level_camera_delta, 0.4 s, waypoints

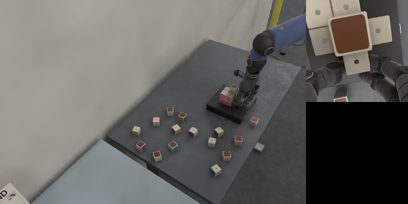R 374 944 945, -4 99 10, 79 -3 62, 20, tips 0 -24 176, 15 23 179, -15 14 176. Base. Camera 1013, -6 70 72, 100 8 0

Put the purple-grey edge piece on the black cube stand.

R483500514500500500485t500507498i500487496m500500500 B500500500
